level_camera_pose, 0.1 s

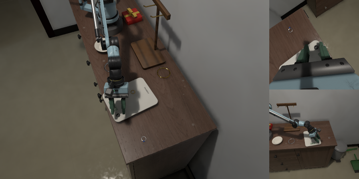R -93 790 410, 0 86 -51, -100 1 0, 36. Camera 853, -3 84 55, 100 3 0
R477698352500586449400501500036

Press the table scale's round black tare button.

R476698351500586449400500501036
